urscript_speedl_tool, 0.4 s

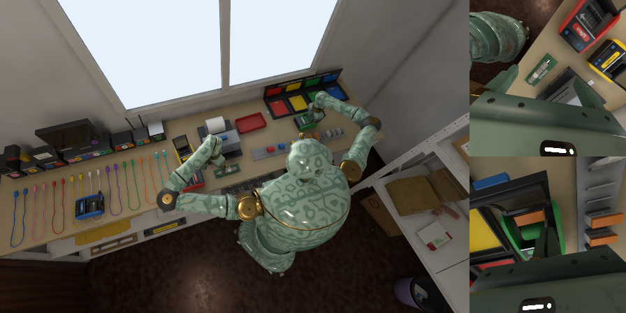R 528 1167 859, 0 100 -1, 31 -1 -95, 3. L -70 1048 481, 0 100 -1, -73 1 68, 110. Base. Camera 2043, 3 89 45, 100 -3 0

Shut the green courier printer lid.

speedl(in_tool([-0.001, -0.002, -0.007, 0.01, 0.00, 0.00]), a=5) # right
rq_move(214) # right
speedl(in_tool([0.000, 0.000, 0.000, 0.00, 0.00, 0.00]), a=5) # left
rq_move(0) # left
set_base([0.000, 0.000, 0.000])
